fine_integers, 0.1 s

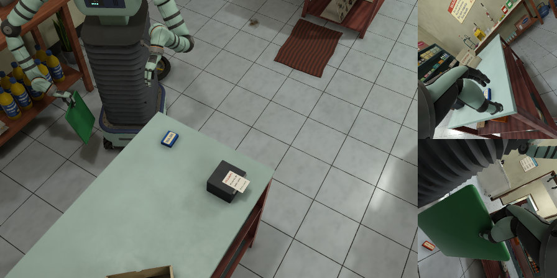R 310 -241 576, 25 25 -93, 1 97 26, 0, tips 13 33 104, 18 44 105, 6 43 105. L 483 241 956, 25 -5 -97, -95 17 -26, 53, tips 13 -7 105, 18 -72 105, 4 -72 105. Base. Camera 1696 494 2180, -59 0 -80, -2 100 2
30991,-24110,57575,567,28620,3762,0,1349,3317,10411,1843,4352,10477,603,4304,10451,48276,24054,95650,-18988,22721,-2976,5253,1308,-681,10496,1778,-7157,10519,386,-7232,10516,0,0,0

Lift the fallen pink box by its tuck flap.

30951,-24143,57632,573,28619,3789,0,1578,6336,8787,1543,2651,9577,384,3144,9736,48253,23990,95675,-18993,22721,-2990,5224,1304,-623,10481,1774,-7168,10529,385,-7192,10514,2082,-4656,652
